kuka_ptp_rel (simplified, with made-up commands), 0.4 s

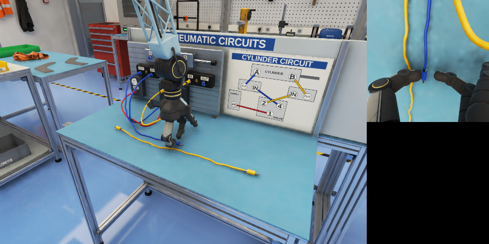R joints 28 59 -1 105 -5 16 -25, 603 -316 812, 0 -4 -100, 100 0 0, 26, tips 0 -26 158, 30 124 157, 0 24 160, -30 125 157. Torso joints 655. Base. Camera -16 -624 1268, 80 36 -48, 41 -91 -1

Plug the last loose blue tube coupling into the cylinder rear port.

PTP_REL {A1 -0.14, A2 0.94, A3 -0.03, A4 -0.74, A5 0.03, A6 -0.18, A7 0.12}
GRIP(26.5)
